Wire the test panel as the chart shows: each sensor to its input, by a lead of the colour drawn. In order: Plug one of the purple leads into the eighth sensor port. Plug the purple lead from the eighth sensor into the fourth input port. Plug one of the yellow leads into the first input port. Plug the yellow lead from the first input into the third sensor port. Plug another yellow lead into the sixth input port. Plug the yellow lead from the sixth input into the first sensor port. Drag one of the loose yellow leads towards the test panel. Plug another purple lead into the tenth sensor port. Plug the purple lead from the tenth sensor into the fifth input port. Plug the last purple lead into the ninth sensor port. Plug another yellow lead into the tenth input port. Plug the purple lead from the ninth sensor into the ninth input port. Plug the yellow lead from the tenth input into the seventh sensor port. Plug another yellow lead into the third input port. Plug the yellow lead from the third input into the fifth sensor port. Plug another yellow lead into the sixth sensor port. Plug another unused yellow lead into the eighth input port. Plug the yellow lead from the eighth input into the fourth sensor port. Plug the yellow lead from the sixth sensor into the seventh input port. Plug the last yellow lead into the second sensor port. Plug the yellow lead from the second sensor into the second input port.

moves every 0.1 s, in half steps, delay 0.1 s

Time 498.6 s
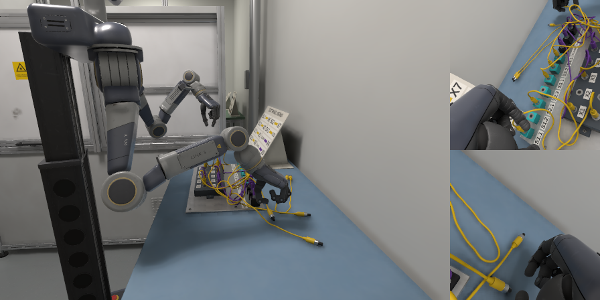C514 R531583421500600499600500505010t518530607i518565608m506543574r490540566l478539559e438556388 L478541540500600500417500555010t515471624i515435625m507457574r490460566l479461560e408547561

R501510511501472501500
R501522508500480500500
R499534504500490500500
R497540503
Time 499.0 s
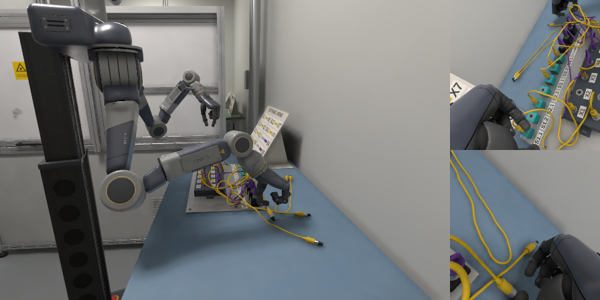C514 R532586423500600500597500523010t518530607i518565608m506543574r490540566l478539559e438555385 L478541540500600500417500555010t515471624i515435625m507457574r490460566l479461560e408547561

R497538500e489506506
R499532499
R499524499
R497516500
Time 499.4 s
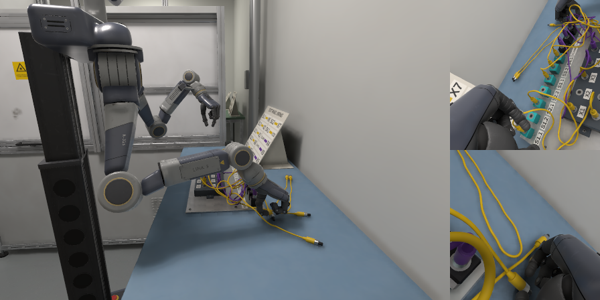C514 R532594423500600500597500523010t518530607i518565608m506543574r490540566l478539559e436556386 L478541540500600500417500555010t515471624i515435625m507457574r490460566l479461560e408547561

R497508500
hold
R499500499
Rt500504500i501495500
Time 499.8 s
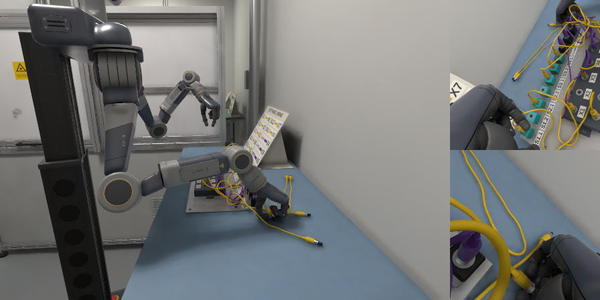C514 R532596423500600500597500523010t518530607i518565608m506543574r490540566l478539559e435556387 L478541540500600500417500555010t515471624i515435625m507457574r490460566l479461560e408547561

Rt500505500
Ri500495500
Ri500495500
Rt500498499i500498499
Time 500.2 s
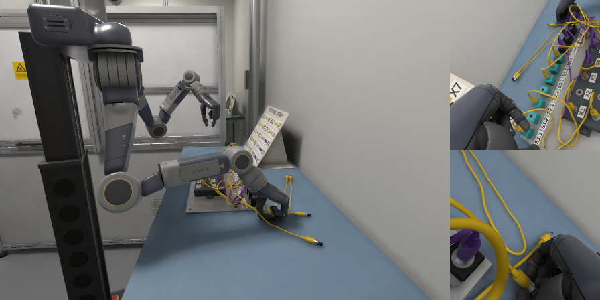C514 R532596423500600500597500523003t518534607i518560609m506544574r490540566l478539559e435556387 L478541540500600500417500555010t515471624i515435625m507457574r490460566l479461560e408547561

Rt500501498i501496497m500500498r500500499l501500499
Rt501507496i502492495m500500497r500500497l501500497
Rt501508496m500500497
Rt501507497i501493497m500500497r500500497l501500497
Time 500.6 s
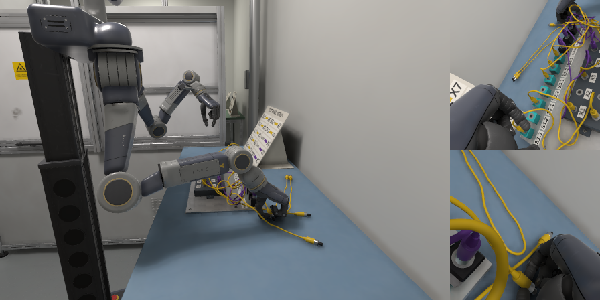C514 R532596423500600500597500523002t518533606i519557607m506544572r490540564l479539557e435556387 L478541540500600500417500555010t515471624i515435625m507457574r490460566l479461560e408547561

Rm500500497r500500497
Ri501493497m500500497l500500498
Rt500507497i501492497m500500497r500500497l500500498
R497496500
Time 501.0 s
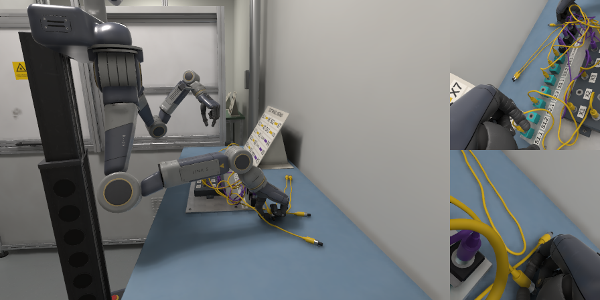C514 R532596423500600500597500523002t518534606i519558607m506544568r490540561l479539555e435556387 L478541540500600500417500555010t515471624i515435625m507457574r490460566l479461560e408547561

R497492500m500500497r500501497l500501498
R499484499
R499476499t501508497m500500497l500501498
R497468500
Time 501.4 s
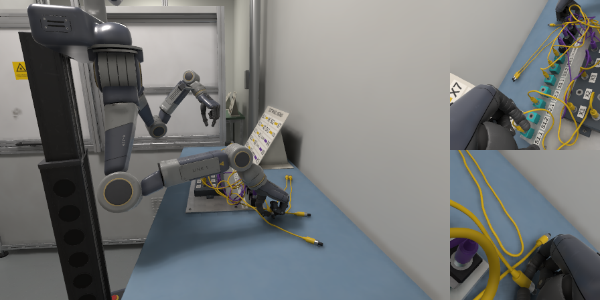C514 R532594423500600500597500523002t517534606i518557608m506544565r490540558l479540552e436556387 L478541540500600500417500555010t515471624i515435625m507457574r490460566l479461560e408547561

R497464500m500501498r500501499l500501499
R497466500
R499478501
Rt501508496r499502499
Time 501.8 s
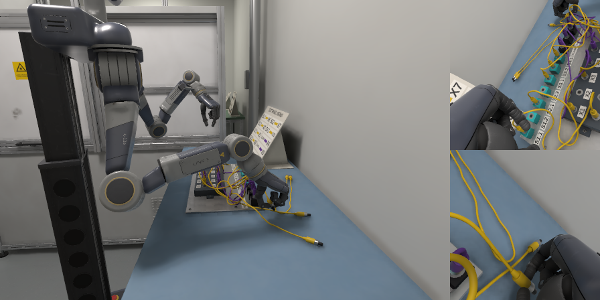C514 R532587423500600500597500523002t517534606i518557608m506545563r490541557l478541551e438555385 L478541540500600500417500555010t515471624i515435625m507457574r490460566l479461560e408547561

R499498499
hold
R499496499t501510496i502490495 L499498499t500502500i500499500
R497482500t502514493i503487492 L501490490501502499500e504488514
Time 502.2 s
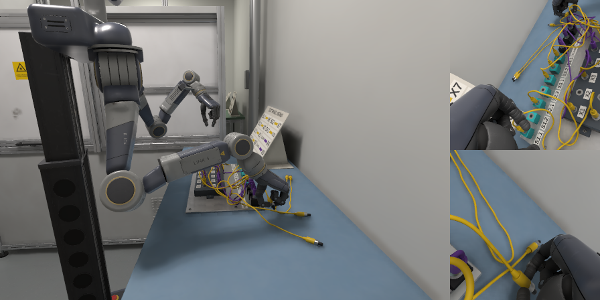C514 R532587423500600500597500523002t517534606i518557608m506545563r490543556l478541551e438555385 L478541540500600500417500555010t515471624i515435625m507457574r490460566l479461560e408547561

R496462504501498499500i503486492 L506480478504506496500e506478524
R494436513503496497500 L513478458512516487500e514482515
R489414525508492494500 L519482439518526476500e520494499
R482412545519480487500 L521488428521532468500e516506488
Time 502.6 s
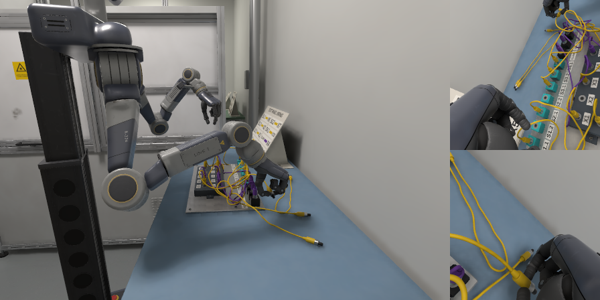C514 R532579424501600501597499524002t517534606i518557608m506545563r490543556l478541551e441553383 L480538536505600504420501560012t515473625i515434625m507457574r490460566l479461560e410544564

R475420561530468481500 L522494424522536463500e509512481
R472440571538462478500 L522498424520540459500e500522470
R471460578543458479500 L524500428517540456500e490534459
R471476584546458482500 L524506431513538455500
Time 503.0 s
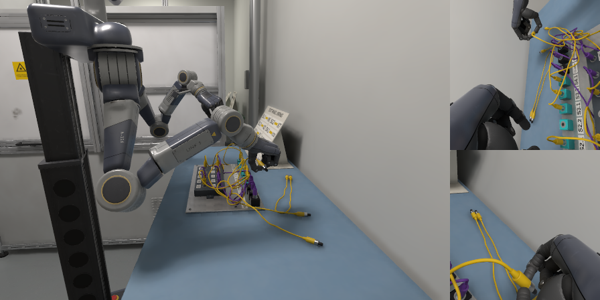C514 R527561440512596527586476545002t517534606i518557608m506545563r490543556l478541551e438554382 L488536517538591515444510583012t515473625i515434625m507457574r490460566l479461560e412546560

R474488587547458486500 L524510431509538457500
R476496591546460490500 L527512430506538457500
R473502597545462494500e506512529 L531516431504538456500
R472504595537470498500e513510528 L531522434500534460500
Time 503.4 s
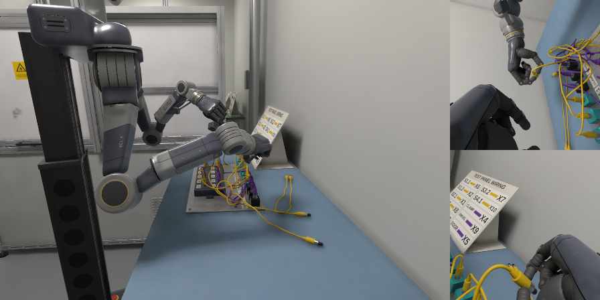C514 R521558461507579561566451557002t517534606i518557608m506545563r490543556l478541551e434557389 L495537501569573505475517595012t515473625i515434625m507457574r490460566l479461560e407554550

R474506589527478500500e516510527 L532524440499528467500
R476504578517486499500e513508525 L530528451499520477500
R480502565508494499500e508504518 L526530462498512487500
R483500546 L518524473
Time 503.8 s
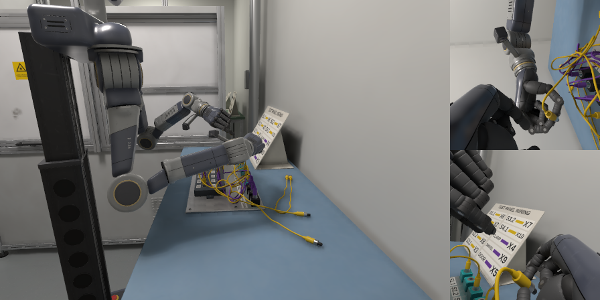C514 R516558480497567574557441556002t517534606i518557608m506545563r490543556l478541551e437559395 L503543489582556491497520598012t515473625i515434625m507457574r490460566l479461560e403558544

R488500529 L509518487500502497500
R494498513500500500500 L504510496
hold
hold
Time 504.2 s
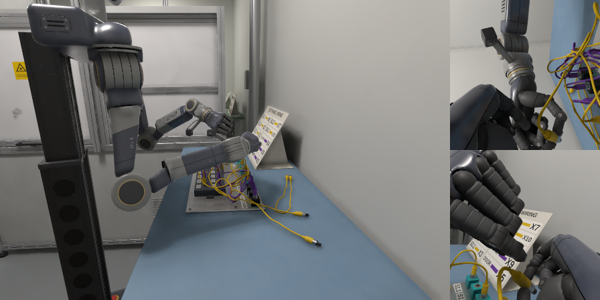C514 R514559486496567574557440556002t517534606i518557608m506545563r490543556l478541551e437560397 L506546486583555490499520598012t515473625i515434625m507457574r490460566l479461560e403558543

R499500499
hold
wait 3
L501506496501496499500
L504512493505492497500
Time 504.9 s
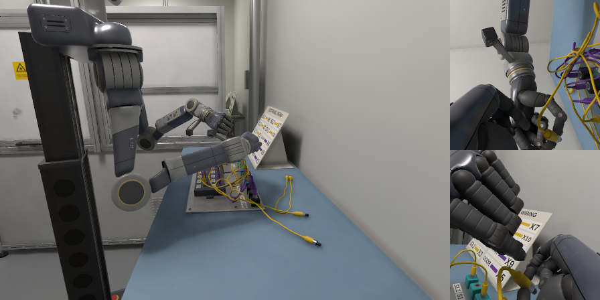C514 R514559486496567574557440556002t517534606i518557608m506545563r490543556l478541551e437560397 L506546486583555490498520598012t515473625i515434625m507457574r490460566l479461560e404558543

L506520490504494498500
L511524494
L511524496
L508520497
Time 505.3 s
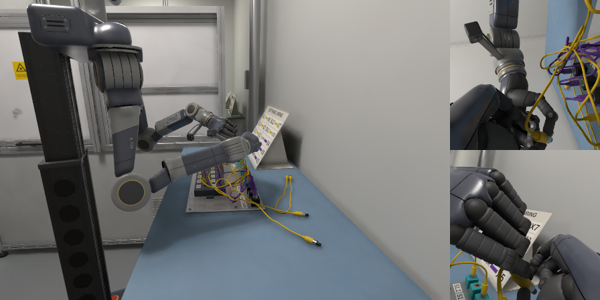C514 R514559486496567574557440556002t517534606i518557608m506545563r490543556l478541551e437560397 L509551484584554494495518598012t515473625i515434625m507457574r490460566l479461560e403559540

L504512498
L501506499
hold
L497500500
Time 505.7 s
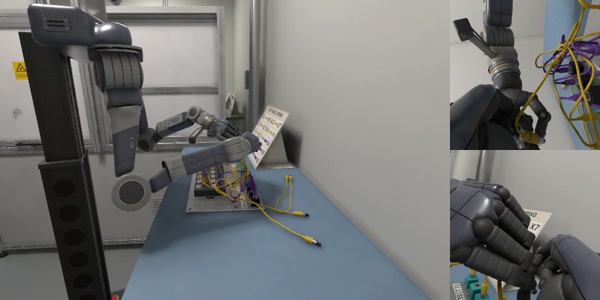C514 R514559486496567574557440556002t517534606i518557608m506545563r490543556l478541551e437560397 L510554484584554494495518598012t515473625i515434625m507457574r490460566l479461560e403559540

hold
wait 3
Lt500494500i500504500
L497498500500500497500
Lt500495500i500504500
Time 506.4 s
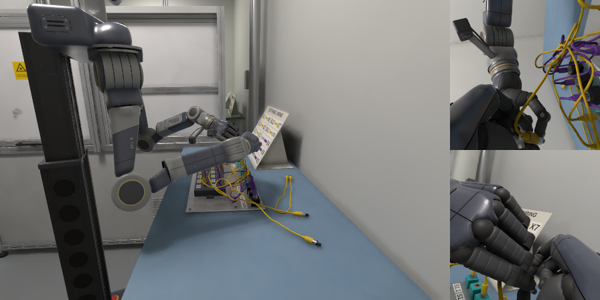C514 R514559486496567574557440556002t517534606i518557608m506545563r490543556l478541551e437560397 L510554484584554494495518598008t515470625i516436625m507457574r490460566l479461560e403559540

Lt500495500i500504500
Lt500495500i500504500
Lt500500499i501505500
Lt500494498i501505498l500500499
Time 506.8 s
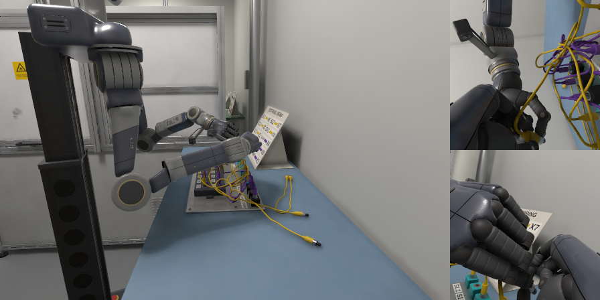C514 R514559486497567574557440556002t517534606i518557608m506545563r490543556l478541551e437560397 L510553484584553494496518598003t515466625i515440626m507457574r490460566l479461560e402559540

Lt501484494i502514494m500500497r500500498l500500498
L497500500t503475490i504521490r500500497l500500497
Lt503474489i504523490m500500497l501500497
Lt503476490m500500497r500500497
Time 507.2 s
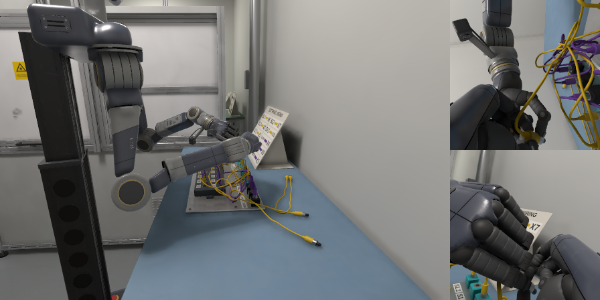C514 R514559486496567574557440556002t517534607i519556608m506545563r490543556l478541551e437560397 L510553484585553494495518598000t516464624i521442625m507456571r490460564l479461557e402559540

Rt503516491 Lm500500497r500500497l501499497
L497498497m500500497
Lt504483494i498516493m500500497r499500497l500500498
Lt504490497i497509497m500500497l500500498
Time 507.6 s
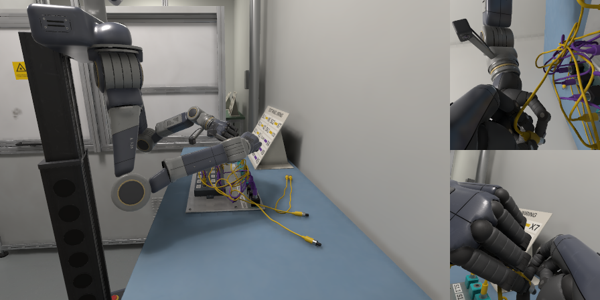C514 R514559486497567574557440556002t517534607i519556608m506545563r490543556l478541551e437560397 L510554484584553494495518598000t514464624i520442625m507456568r491460560l480460554e402559540

Lm500500497r500499497l500500498
Lt505488496m500500497l500499498
Lt505487496m500499498r500499498
Rt501507497i501493497 Li502511496m500499498r499499499l500499499
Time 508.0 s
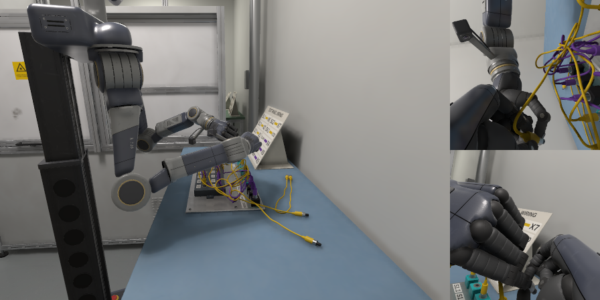C514 R514559486496567574557440556001t517534606i519557608m506545563r490543556l478541551e437560397 L510554484584553494496518598001t515465624i516441625m507456564r490459557l479460552e403559540

Rt500500501i500499500 Lt504486496m500499499l500499499
Rt500498500i500501500 Lt504485495r500499499
Rt501497501i500502499 Li502512496r500498499
Rt501496500i500503499 Li502513495l500499500
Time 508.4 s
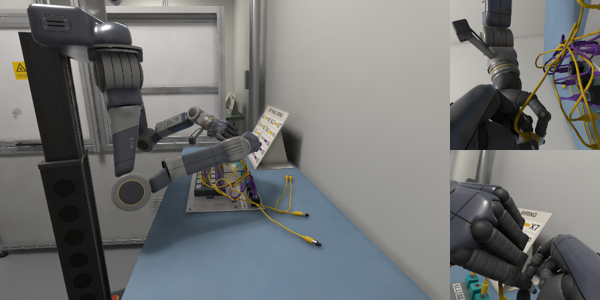C514 R514559486496567574557440556004t517532607i518558609m506545563r490543556l478541551e437560397 L510554484584553494496518598002t516465624i516441625m507455563r490458556l478459551e403559540

Rt500494500i499507499m500499503r500499502l500499502 Lt502485495i502514495
Rm500499506r501497503l501497503 L497500500t502484494
Rt500499500m500500506r500498506l501498505 Li502515494
R501498496m500500506r500499504
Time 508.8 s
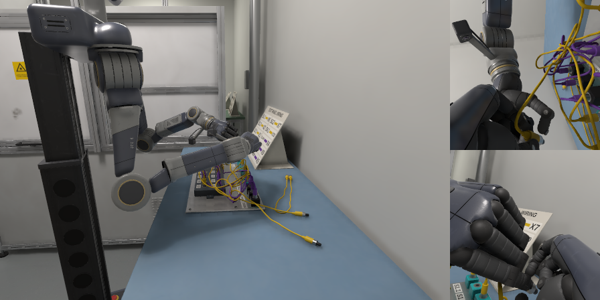C514 R514559486496567574557440556012t517527607i518564607m506544566r490541558l478540553e437560397 L510554483584553494496518598001t517464624i516441625m507455563r490457556l478458551e402559539

R506494487t500502500m500500506 Lt501483494i503516494
R515490474t500502499i500499500r500500504l500500504 Li503517493
R526488459t500504498i500496499m500500501r500500503l500500502
R536490441497500500500t500502499i500499499m500500501r500500503l500500502 L492498501500498503500t501482494i503518493
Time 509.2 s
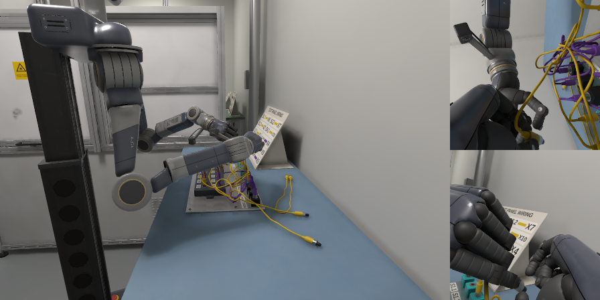C514 R517557482496567574557440556011t517529606i517565607m506544574r490540564l478539558e439559395 L510554484584553494496518598001t517464624i516441625m507455563r490457556l478458551e402559539

R539496423492502501500t501505499i501496499m500500498r500500499l501501499e526478459 L483496501500496506500
R541502405484504500500t500499501i500501501m500500501r500500501l501500501e524472449 L470494503501490517500t502481493
R542506395474506499500e525466445 L459494504500480530500i504519492
R542510393469506499500l500500501e526462443 L449498506498470541500t502480492i504520492
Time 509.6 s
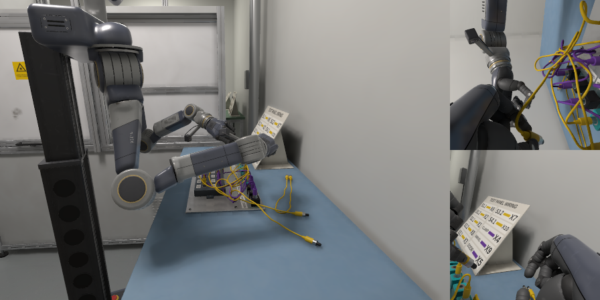C514 R527558463498573568559446560007t518531606i518563607m506543573r490540565l479539559e444555386 L505553484579561499488517598001t516464624i516441625m507455563r490457556l478458551e401560538

R542514393466506499500e526458446 L444502509495462551500i503521491
R542516393463508499500e527456449 L443506511491460556500t502479491i501522490
R539520396462508501500e525454453 L443512513486460555500t502476490i502524489
R538522397463508502500e524454460 L444520515485462551500
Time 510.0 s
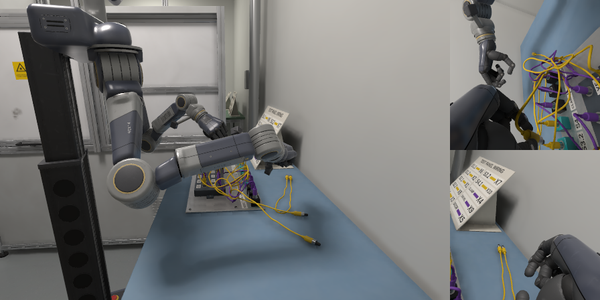C514 R536562438501589546562463569009t517530606i518564608m506543574r490540566l479539559e449546375 L492556486549586513456511589000t515463624i517441625m507455563r490457556l478458551e406559537

R536524399465508501500e525456466 L446528513482464545500
R536528399463506502500e525458472 L448538513481468539500
R535532400463506502500e528460477 L454548513483476531500
R535536406466506502500e526466483 L465552509490484520500
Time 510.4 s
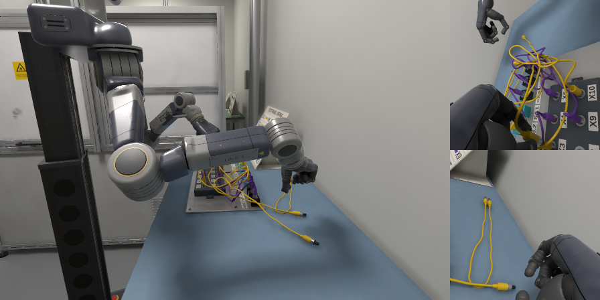C514 R545568414501598521566484573009t517530606i518564608m506543574r490540566l479539559e454536367 L480563489515598509433504574000t514463624i516441625m507455563r490457556l478458551e404560534

R532540413472506502500e522474490 L476552506494492510500
R525542426479504500500e518482497 L486542504
R518542444486502501500 L492530501
R511536464 L496518502
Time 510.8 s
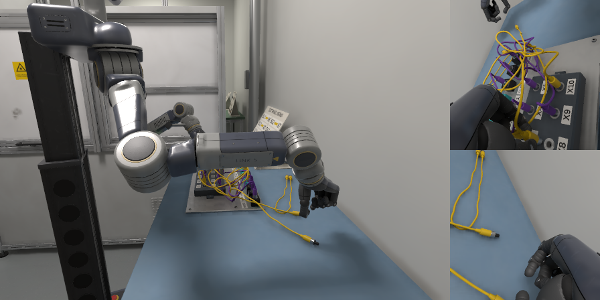C514 R552577397500600503569498572009t517530606i518564608m506543574r490540566l479539559e459530364 L475573490508600505429502570000t514463624i516441625m507455563r490457556l478458551e392563525

R505528483
R500518494499502499500
hold
hold
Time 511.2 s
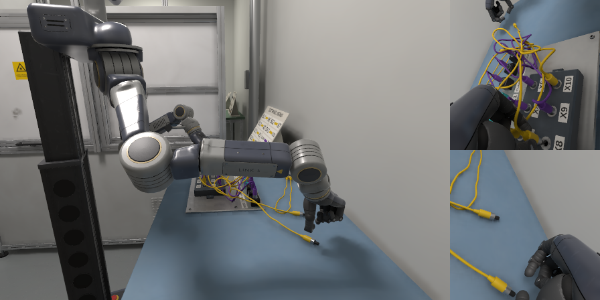C514 R553584391500600500570500572009t517530606i518564608m506543574r490540566l479539559e461531366 L475575490508600505429502570000t514463624i516441625m507455563r490457556l478458551e390563522

hold
hold
hold
hold
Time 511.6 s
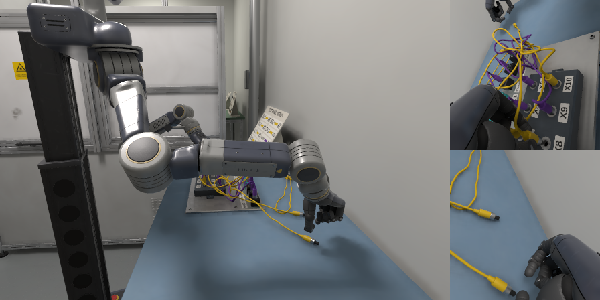C514 R553584391500600500570500572009t517530606i518564608m506543574r490540566l479539559e461531366 L475575490508600505429502570000t514463624i516441625m507455563r490457556l478458551e390563523

R497496503 L497498503
hold
R497498503
hold
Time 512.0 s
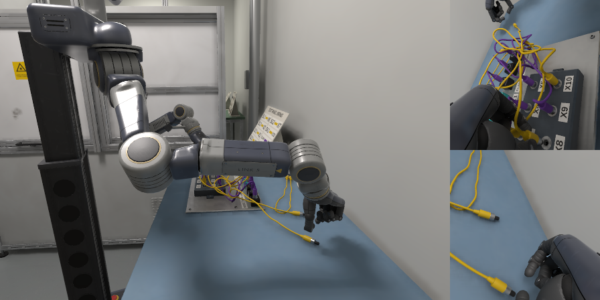C514 R553584391500600500570500572009t517530606i518564608m506543574r490540566l479539559e461531366 L475575490508600505429502570000t514463624i516441625m507455563r490457556l478458551e390563523

L499500501
hold
hold
hold
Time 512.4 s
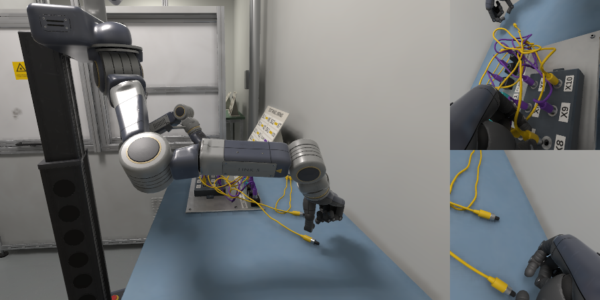C514 R553584392500600500570500572009t517530606i518564608m506543574r490540566l479539559e461531366 L476575490508600505429502570000t514463624i516441625m507455563r490457556l478458551e390563523

hold
hold
hold
hold
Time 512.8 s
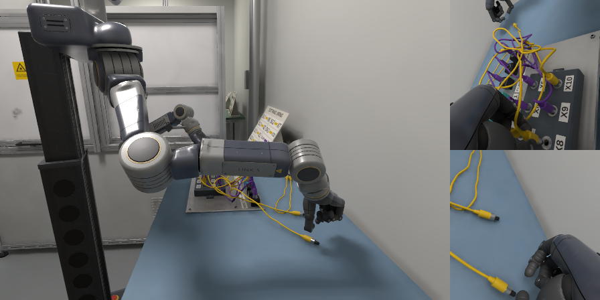C514 R553584392500600500570500572009t517530606i518564608m506543574r490540566l479539559e461531366 L476575490508600505429502570000t514463624i516441625m507455563r490457556l478458551e390563523

hold
hold
hold
hold
